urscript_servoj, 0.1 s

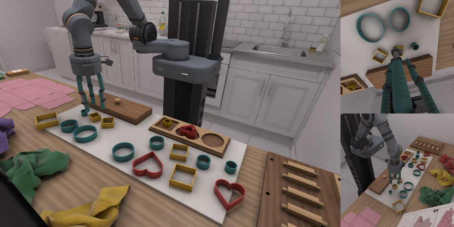R joints 53 -51 29 119 -9 37 -40, 473 -140 80, -1 1 -100, 45 -89 -1, 52. Torso joints 744. Camera 901 440 437, -76 -41 -50, -49 87 4
servoj([0.9328, -0.8842, 0.5045, 2.0844, -0.1569, 0.6507, -0.6968])
rq_move(152)
set_torso([0.744])

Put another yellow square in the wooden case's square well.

servoj([0.9395, -0.8849, 0.5587, 2.0895, -0.1508, 0.5748, -0.6825])
